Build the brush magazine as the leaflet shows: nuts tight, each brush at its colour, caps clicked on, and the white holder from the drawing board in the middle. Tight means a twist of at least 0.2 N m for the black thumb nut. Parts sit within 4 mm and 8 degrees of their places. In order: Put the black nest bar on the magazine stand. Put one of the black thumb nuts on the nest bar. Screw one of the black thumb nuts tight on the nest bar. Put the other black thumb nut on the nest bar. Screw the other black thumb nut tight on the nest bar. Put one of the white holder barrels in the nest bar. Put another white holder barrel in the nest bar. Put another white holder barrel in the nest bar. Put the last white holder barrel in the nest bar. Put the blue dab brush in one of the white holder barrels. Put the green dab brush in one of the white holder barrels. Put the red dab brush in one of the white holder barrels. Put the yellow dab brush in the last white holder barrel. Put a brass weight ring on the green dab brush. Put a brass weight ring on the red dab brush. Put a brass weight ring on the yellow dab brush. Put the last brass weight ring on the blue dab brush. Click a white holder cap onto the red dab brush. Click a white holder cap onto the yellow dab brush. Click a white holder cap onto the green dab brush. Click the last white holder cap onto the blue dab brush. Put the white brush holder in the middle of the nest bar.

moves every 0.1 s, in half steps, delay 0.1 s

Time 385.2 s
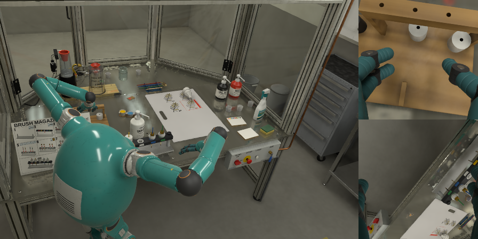C535 R548746516469591527414461533126t500425646i512574647m488574647e533698433 L378798669473581552589500545062t500540646i512461647m488461646e333715612

hold
L500500500
hold
L501502502
L496508508
L492518515
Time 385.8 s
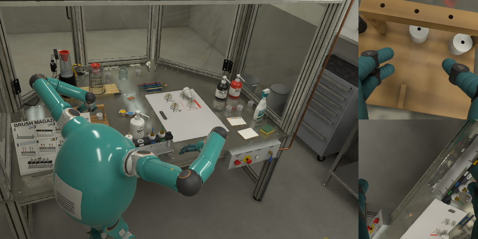C535 R548746516469591527414461533126t500425646i512574647m488574647e534698433 L377799670473581552589500546062t500540646i512461647m488461646e334716612

L486532530
L482544542e514512517
L477550547e517514520
L478550549501500497500
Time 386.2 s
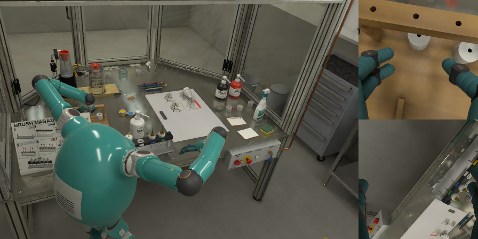C535 R548746516469591527414461533126t500425646i512574647m488574647e534697433 L373807678473581552589500546062t500540646i512461647m488461646e336718616

R500502500500500500500 L478558543
L480548542
L483546533
L487538525
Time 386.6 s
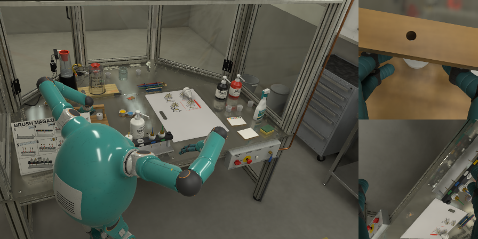C535 R548746516469591527414461533126t500425646i512574647m488574647e533698433 L369819687473581552589500546062t500540646i512461647m488461646e340724620

L490524516
L496512508t500496500i500504500m500504500
L497506503t500488500i500512500m500512500
L499504503t500488500i500512500m500512500
